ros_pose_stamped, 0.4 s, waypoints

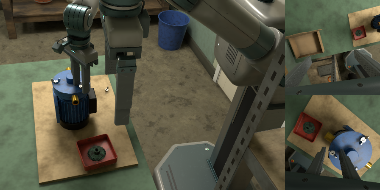R 669 44 1044, 0 0 -100, 55 -84 0, 40. L 620 453 1374, 0 0 -100, 0 -100 0, 128. Camera 698 886 1761, -21 -72 -66, -97 20 9
right_pose: {position: {x: 0.6688, y: 0.0442, z: 1.0442}, orientation: {x: 0.958, y: 0.285, z: -0.001, w: 0.000}}
right_gripper: {position: 0.0400}
left_pose: {position: {x: 0.6203, y: 0.4528, z: 1.3735}, orientation: {x: 1.000, y: -0.001, z: -0.001, w: 0.001}}
left_gripper: {position: 0.1280}

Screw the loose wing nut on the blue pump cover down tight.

right_pose: {position: {x: 0.6686, y: 0.0438, z: 1.0443}, orientation: {x: 0.672, y: 0.741, z: -0.001, w: 0.002}}
left_pose: {position: {x: 0.6203, y: 0.4527, z: 1.3736}, orientation: {x: 1.000, y: -0.001, z: 0.000, w: 0.000}}
